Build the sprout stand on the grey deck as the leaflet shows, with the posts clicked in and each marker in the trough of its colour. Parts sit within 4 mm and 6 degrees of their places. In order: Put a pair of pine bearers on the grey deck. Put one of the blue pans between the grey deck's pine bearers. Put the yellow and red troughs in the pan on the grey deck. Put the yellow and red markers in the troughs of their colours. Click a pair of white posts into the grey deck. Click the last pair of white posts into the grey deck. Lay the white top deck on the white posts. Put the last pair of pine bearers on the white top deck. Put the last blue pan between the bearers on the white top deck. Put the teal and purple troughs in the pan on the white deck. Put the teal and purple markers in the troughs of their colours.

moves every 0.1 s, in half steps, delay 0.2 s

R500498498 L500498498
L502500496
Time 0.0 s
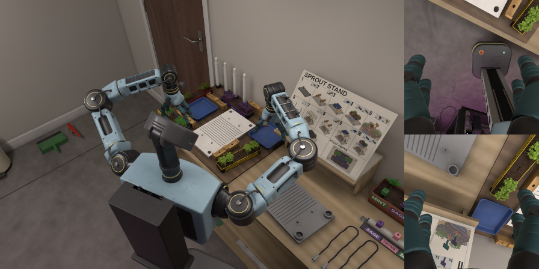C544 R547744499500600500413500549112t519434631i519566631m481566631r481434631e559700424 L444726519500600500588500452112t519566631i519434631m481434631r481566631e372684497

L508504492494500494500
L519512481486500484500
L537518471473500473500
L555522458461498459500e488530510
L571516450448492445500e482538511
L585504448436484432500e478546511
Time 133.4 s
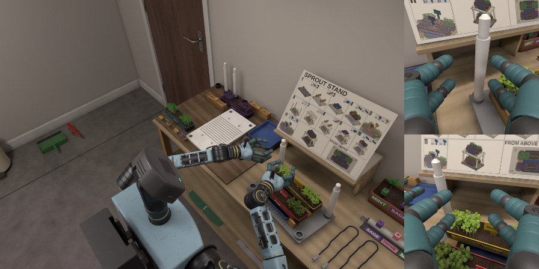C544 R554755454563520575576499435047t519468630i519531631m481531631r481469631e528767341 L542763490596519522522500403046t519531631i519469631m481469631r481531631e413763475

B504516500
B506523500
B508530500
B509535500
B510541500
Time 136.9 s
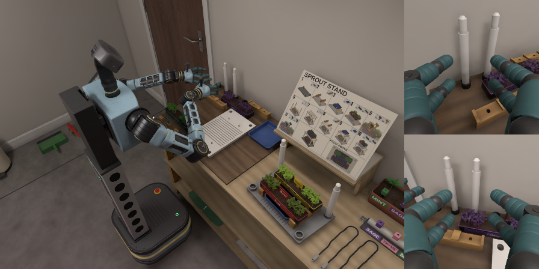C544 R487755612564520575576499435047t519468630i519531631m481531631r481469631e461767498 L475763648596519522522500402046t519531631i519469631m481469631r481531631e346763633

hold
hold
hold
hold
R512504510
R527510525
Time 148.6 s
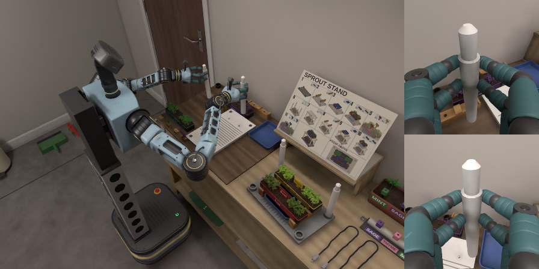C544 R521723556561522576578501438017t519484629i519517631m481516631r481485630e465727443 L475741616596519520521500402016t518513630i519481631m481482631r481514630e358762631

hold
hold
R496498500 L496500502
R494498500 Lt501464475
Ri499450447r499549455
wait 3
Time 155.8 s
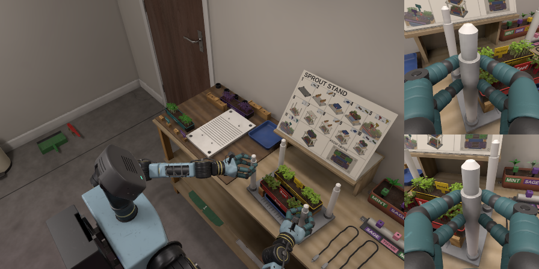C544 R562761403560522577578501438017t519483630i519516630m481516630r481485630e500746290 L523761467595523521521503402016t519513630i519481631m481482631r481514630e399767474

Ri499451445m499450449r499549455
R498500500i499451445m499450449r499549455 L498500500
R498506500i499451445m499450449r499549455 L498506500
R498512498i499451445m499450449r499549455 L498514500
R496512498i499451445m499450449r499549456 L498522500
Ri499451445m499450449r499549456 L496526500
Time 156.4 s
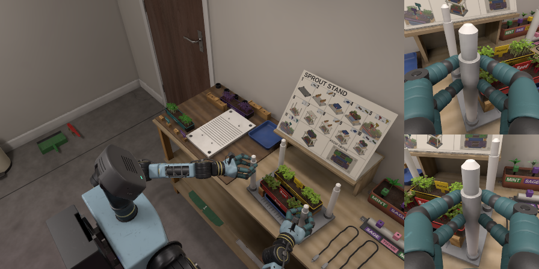C544 R562762403560523577578501438017t519483630i519516630m481516630r481485630e499747291 L523762467595523521521503402016t519513630i519481631m481482631r481514630e398767473

Ri499451445m499450449r499549456 L496528500
Ri499451445m499450449r499549456 L498536500498500502500
Ri499451445m499450449r499549455 L500536502t499463472i500552450m500551451r500451451
R502502504i499451445m499450449r499549455
R502510504i499451445m499450449r499549455 L500524504
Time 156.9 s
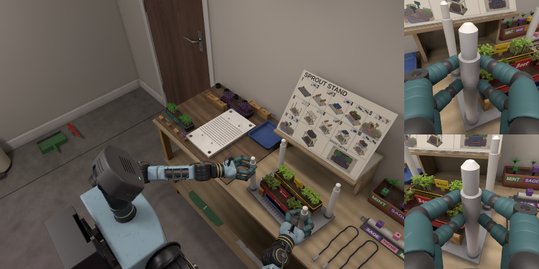C544 R561763403560522577578501438017t519483630i519516630m481516630r481485630e499748291 L523764466595521521521503402016t519513630i519481631m481482631r481514630e398769472

R502520504i499451445m499450449r499549455 L500514504
R502530504i499451445m499450449r499549455 L500506504
R502538502i499451445m499450449r499549455 L502498502
R502538502t499537474i500451453m500450450r500550451 L502498502
L502498502
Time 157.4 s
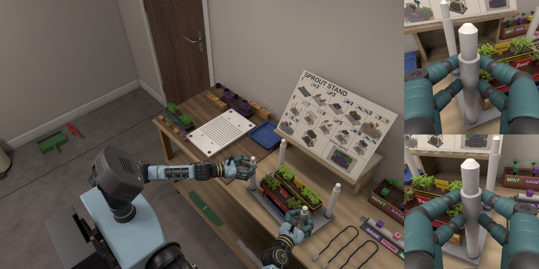C544 R562763403560520577579500438017t519483630i519516630m481516630r481485630e498750291 L522764466595523521521503402016t518513630i519481631m481482631r481514630e398768472

R502526500
R502518500
R502508500
R502500500
R500500500 L498494500
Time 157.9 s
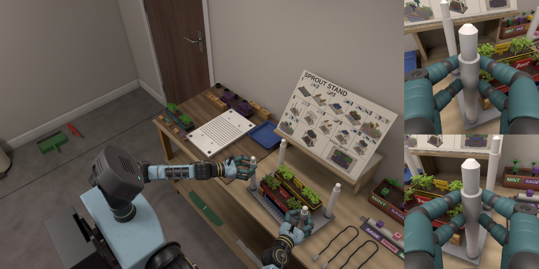C544 R562763403561521577578501438017t519484629i519516630m481516630r481485630e498749291 L523764467595523521521502402016t518513630i519481631m481482631r481514630e398768472

L498490500
hold
hold
hold
hold
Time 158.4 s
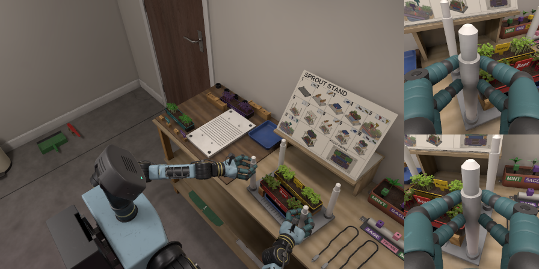C544 R562763404560523577578501438017t518483629i519516630m481516630r481485630e499748291 L523763467595524521521502402016t518513630i519481631m481482631r481514630e398768473

hold
hold
R496496500 L496498500
R496492500 L496502500e498496504
hold
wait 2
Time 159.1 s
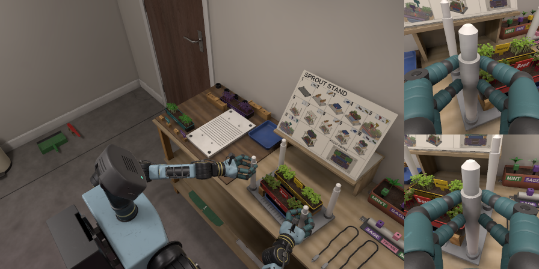C544 R562763404560523576578501438017t518483629i519516630m481516630r481485630e499748291 L523763467595524521521502402016t518513630i519481631m481482631r481514630e398768473

hold
R496498498
R496502498t501529483i500457468m500456466r500543467 L496500500t500470481i500546467m500545467r500458467
Rt500511496i500483493m500482493r500518493 Lt500489495i500519493m500518493r500483492
R498502498t500499500i500501500m500501500r500499500 Lt500501500i500499500m500499500r500501500
Rt499497500i500503500m500503500r500497500 Lt500503500i500497500m500497500r500503500
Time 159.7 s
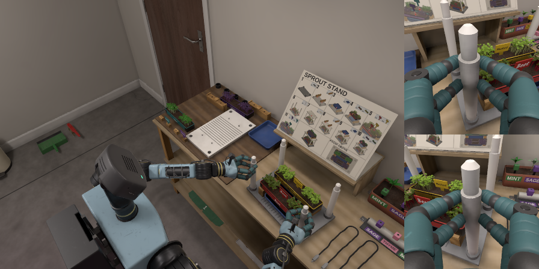C544 R562763404560523577578501438017t519483629i519517630m481516631r481485630e499748291 L523764467595524521521502402016t518513630i519481631m481482631r481514630e398768473

Rt500496500i500504500m500504500r500496500 Lt500504500i500495500m500496500r500504500
Rt500487501i500513500m500514500r500486500 Lt500515500i500487499m500487499r500515500
Rt500487501i500512500m500513500r500484500 Lt500515501i500489500m500488500r500515501
Rt500493501i500508500m500509500r500490500 Lt500510501i500494500m500493500r500511500
R496498500r500497500 Li500499500r500504500
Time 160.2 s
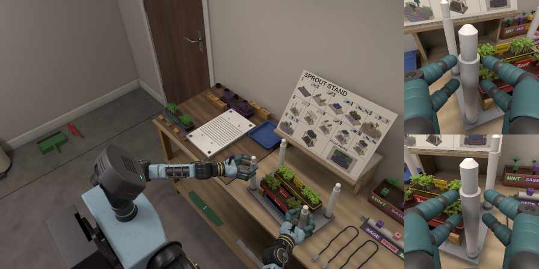C544 R562763403560523577578501438037t518473631i519526631m481526631r481475631e499748291 L523763467595524521521502402037t518525630i519472631m481473631r481524631e398768473

Li500501500
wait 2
R494498496 L492498498
R483492480 L472492493
R469486461498500498500t500494500i500506500m500506500r500494500e471484463 L448486489502502500500t500506500i500494500m500495500r500506500
R456478445492496494500t500482500i500518500m500518500r500482500e464462447 L432484484512508508500t500518500i500482500m500483500r500518500
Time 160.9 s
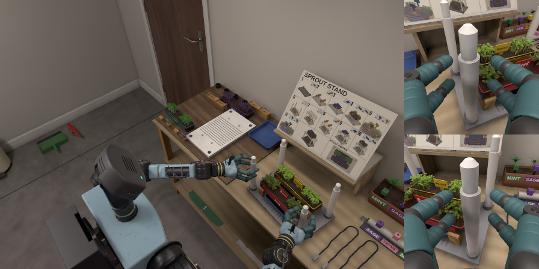C544 R562763403560523577578501438046t518469631i519531631m481531631r481469631e498749291 L523763467595524521521502402046t518531631i519469631m481468631r481531631e398768473

R452470439482490489500t500480500i500520500m500520500r500480500e468434443 L428484484527518519500t500520500i500480500m500480500r500520500
R457462449465478481500e489392448 L440490486543530531500
R463456467449468473500i500508500e501390464 L454494489555538540500
R468454483439462468500e505414478 L466500491561542548500
R470452489435458464500e504454492 L472500493563544550500
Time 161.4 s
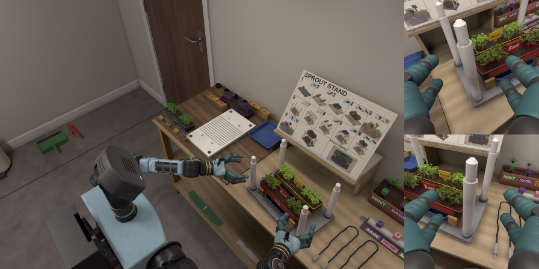C544 R553757391555530578583484447086t518448631i519550631m481551631r481449631e493733279 L509761463593534514505524403086t518552631i519449631m481449631r481550631e388759483

R472454491433454462500e510478504 L474500491565546550500
R472456495435450464500e520488513 L474498491563550548500
R476460505437448464500 L474500491559558544500
R480466515439446466500 L474500493553564543500
R485472528441442466500 L476500495547570539500
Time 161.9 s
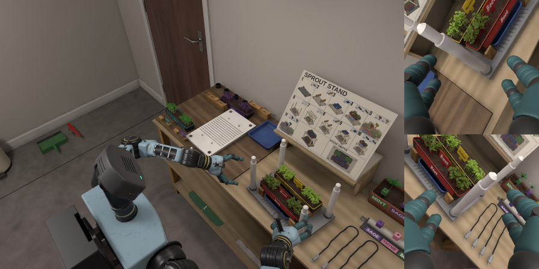C544 R548749390542554573584446492088t518448631i519552631m481552631r481448631e495726279 L504762461580560506461559429088t518552631i519448631m481448631r481551631e392742492

R489478540443440468500 L476500495545572537500
R491482548445438470500 L480500499543576535500
R494486554447436471500 L484500500541578533500
R494486554451432475500 L490498504537580531500
R494486556457428479500e545424591 L494498508533582529500
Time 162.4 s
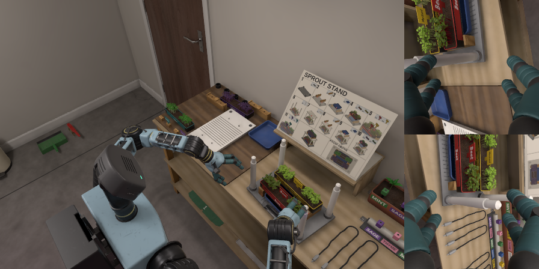C544 R546745398527574561561438549088t518448631i519552631m481552631r481448631e508708291 L499763460560579492421559483088t518552631i519448631m481448631r481552631e397732495

R494488556462424483500 L496498514529584529500
R494488556464422485500 L500498516527586527500
R494488556466422485500 L505498520525586525500
R494488556468420487500e521454611 L507498520523584523500
R496488556472418491500e515464614 L505498518519576521500
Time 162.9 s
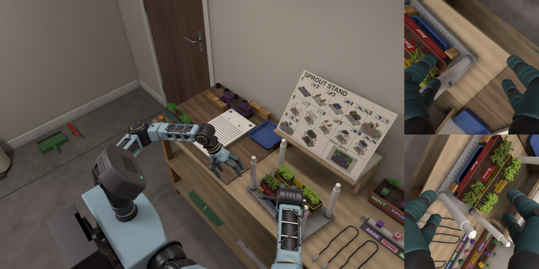C544 R545743408510587548520451585088t518448631i519552631m481552631r481448631e515696306 L498763462537591482417541538088t518552631i519448631m481448631r481552631e404728493

R496490556476418495500 L504496516515562518500
R496488554480420497500 L502498510508540512500
R493490552482424499500
R493492542484436498500e505516598
R493494530488450498500e510536574
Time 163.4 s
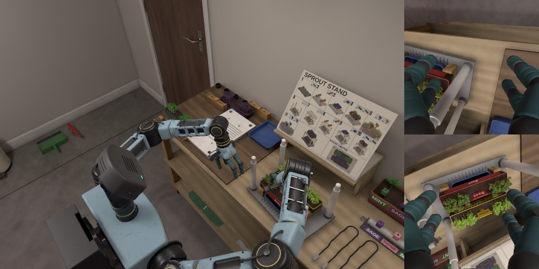C544 R544741420490595528460470587088t518448631i519552631m481552631r481448631e519689334 L499763466514597480440525576088t518552631i519448631m481448631r481552631e417724489

R494496516494470498500e511540542
Re511532520
hold
L498498498
hold
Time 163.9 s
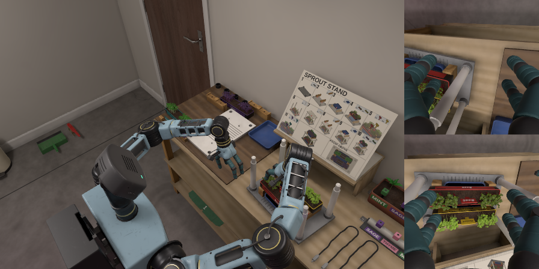C544 R543741424484597520441475577088t518448631i519552631m481552631r481448631e520694343 L499763466514597480441524577088t518552631i519448631m481448631r481552631e417724489

hold
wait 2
B502504500
B506512500
B510522500
B515531500
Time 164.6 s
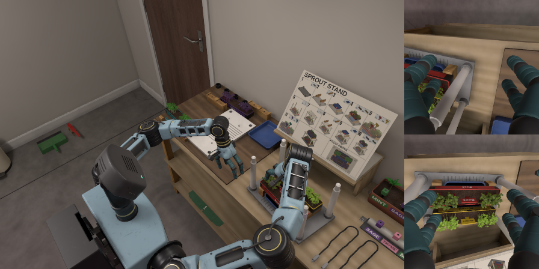C544 R543741425485597520441475577088t518448631i519552631m481552631r481448631e520695345 L499763466514597481440524577088t518552631i519448631m481448631r481552631e416724491

B519539500
B522546500
B524551500
B527556500
B529560500
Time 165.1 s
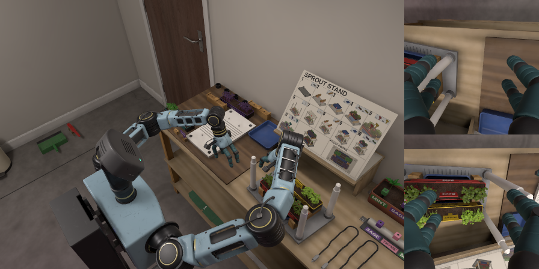C544 R539741446485597520441475577088t518448631i519552631m481552631r481448631e515695368 L495763487514597480440524577088t518552631i519448631m481448631r481552631e411724513

B530564500
B531565500
B531565500
B531563500
B529561500
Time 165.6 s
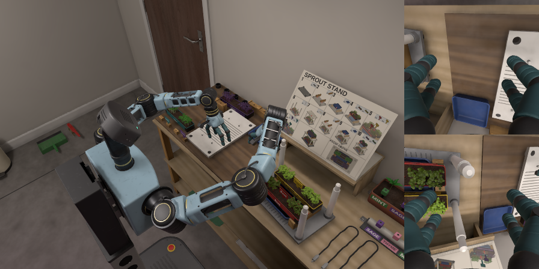C544 R532741477485597520441475577088t518448631i519552631m481552631r481448631e509695396 L488763519514597480441524577088t518552631i519448631m481448631r481552631e406724542

B527557500
B525552500
B522546500
B519539500
B515531500
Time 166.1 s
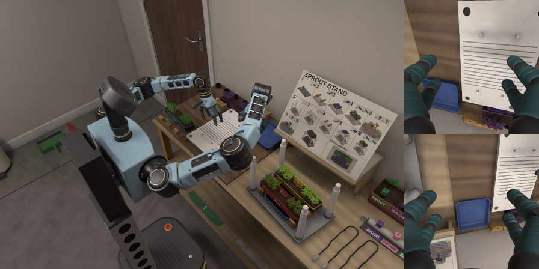C544 R525741511485597520441475577088t518448631i519552631m481552631r481448631e502695429 L481763552515597480441525577088t518552631i519448631m481448631r481552631e399724575

B511522500
B506513500
hold
hold
hold
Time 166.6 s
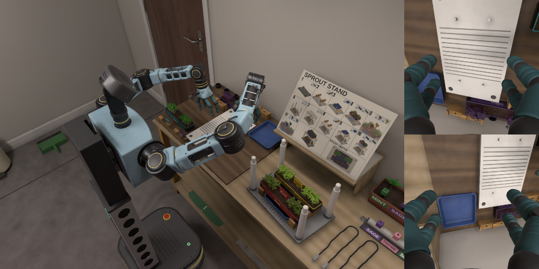C544 R522741527485597520441475577088t518448631i519552631m481552631r481448631e499695445 L478763569515597480441525577088t518552631i519448631m481448631r481552631e395724591

hold
hold
hold
hold
hold
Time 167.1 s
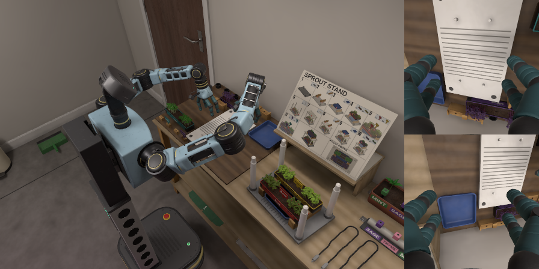C544 R522741527485597520441475577088t518448631i519552631m481552631r481448631e499695445 L478763568514597480441524577088t518552631i519448631m481448631r481552631e395724591

hold
R498492498e500496506 L498492498e504494498
R498478500e500482506 L498478500e504480498
R498460500e500464506 L498460500e504462498
R496444498e500448506 L498444500e504448498
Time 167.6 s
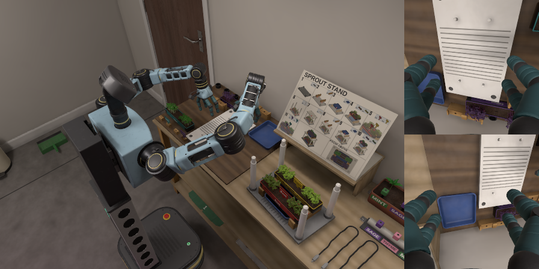C544 R522740526485597520441475577088t518448631i519552631m481552631r481448631e499694445 L478762568514597480441524577088t518552631i519448631m481448631r481552631e395723591

R496434498e498442506 L496434498e504440498
R496434498e498442506 L498434498e504442498
R498442500e498446506 L498442498e504446498
R498456500e502452504 L498456500e502452498
Le504470498
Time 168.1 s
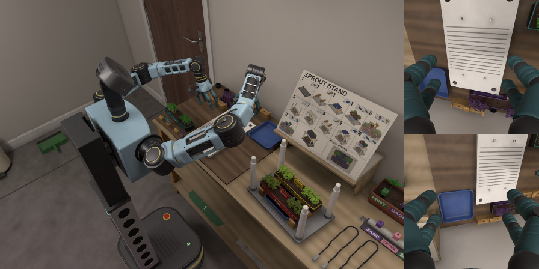C544 R522729526485597520441475577088t518448631i519552631m481552631r481448631e499685446 L478752568515597480441524577088t518552631i519448631m481448631r481552631e395713591

R498490498
hold
hold
hold
hold
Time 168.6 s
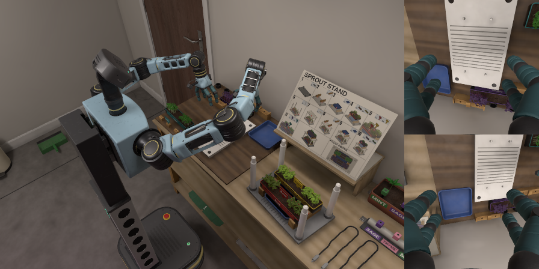C544 R522724527485597520441475577088t518448631i519552631m481552631r481448631e499679445 L478747568514597480441524577088t518552631i519448631m481448631r481552631e395707591

R500494494
R508486486500502496500 L498498498
R519476471498506492500
R531462455498510486500e491470474
R542450435495516482500e487458460
R552436415495520480500e480452447
R555426396495524478500e476450433
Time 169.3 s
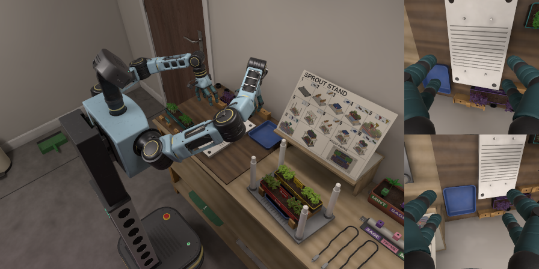C544 R526720522490598519443479579088t518448631i519552631m481552631r481448631e498674440 L478746568514597480441524577088t518552631i519448631m481448631r481552631e395707591

R557420378497528478500e470452421
R552416360499532480500e463456407
R546418345501536482500e455464397
R535426335504538486500e449476391
R521438331508538490500e445490388
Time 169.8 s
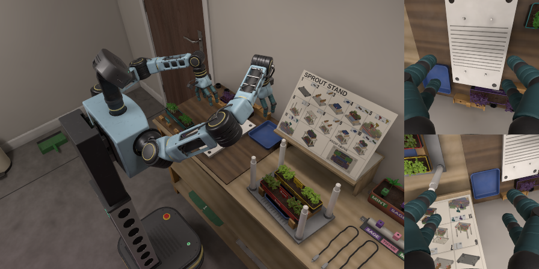C544 R537706501507598518455487588088t518448631i519552631m481552631r481448631e493666427 L478746568514597480441524577088t518552631i519448631m481448631r481552631e395707591

R507456336512536494500e445508386
R494476350516532500500e447526389
R480496371520526503500e453546397
R469516399522520509500e459562409
R460530431524512511500e470576425
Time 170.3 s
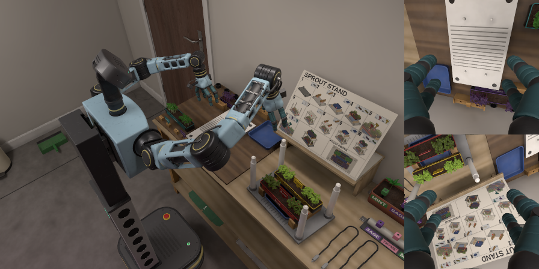C544 R542694467519596522478482596088t518448631i519552631m481552631r481448631e482666401 L478746568514597480441524577088t518552631i519448631m481448631r481552631e395707591

R453538465526502513500e482582442
R448540499526494513500e495586460
R443536530524486513500e507584478
R437530552522478511500e520580495
R434522568520472507500e530570509
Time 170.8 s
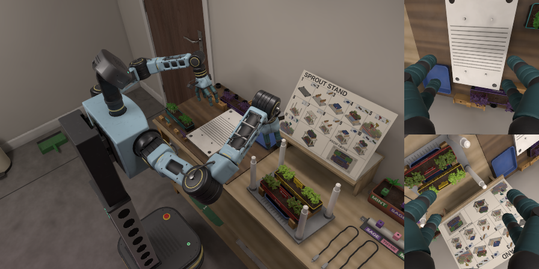C544 R534701454514590541487461591088t518448631i519552631m481552631r481448631e476686384 L478746568514597480441524577088t518552631i519448631m481448631r481552631e395707591

R430512578516470506500e535566521
R428504580512468502500e537556529
R430496578510468498500e541542535 Le502496500
R434492570508470496500e537530537 Le502498500
R438490562506474496500e535522535
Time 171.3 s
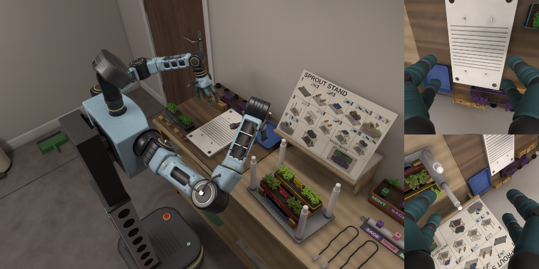C544 R522704467501585553474450582088t518448631i519552631m481552631r481448631e481697387 L478746568514597481441524577088t518552631i519448631m481448631r481552631e395707591

R445488552504478494500e531516533
R455490541502482494500e525508527
R467492529502486496500e519504519
R478494517e512502514
R488496506500496500500e508502508
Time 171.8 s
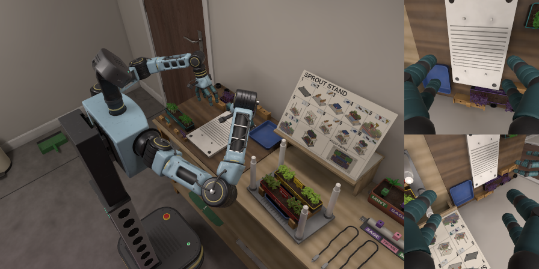C544 R509702481494583555456448574088t518448631i519552631m481552631r481448631e488701394 L478746568514597481441524577088t518552631i519448631m481448631r481552631e395707591

R494498502500498500500
hold
hold
hold
R496512508 L498518506
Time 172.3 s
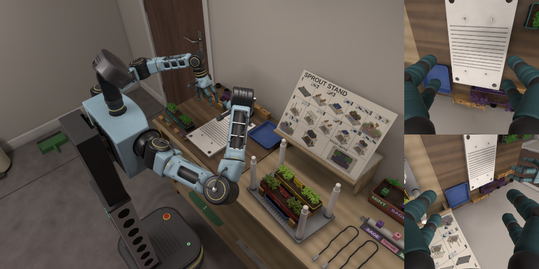C544 R508702482493583555454448572088t518448631i519552631m481552631r481448631e489701395 L478746568514597481441524577088t518552631i519448631m481448631r481552631e395707591

R497526522496498500500 L498540512
R495550540494496500500 L501568520
R494566554492496500500 L501588526
R492584568490496500500 L501604530
R490596576488496498500 L501612532
R488602580488494498500 L501616532e500540490
